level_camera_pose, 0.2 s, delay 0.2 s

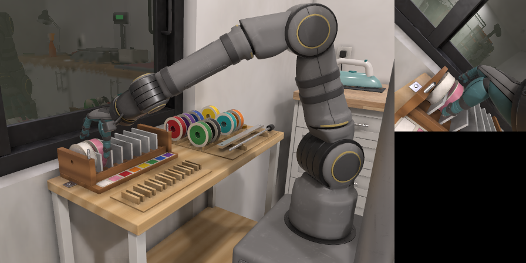R -233 257 708, -29 93 21, -75 -36 55, 74, tips 13 -4 105, 18 81 107, 3 84 105. Base. Camera 322, 1 30 95, 100 -2 0
R442564427471593521425464555074t500500500i500500500m500500500 B500500500

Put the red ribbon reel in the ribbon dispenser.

R455554442478596516421473555081t500496500i500504499m500503500
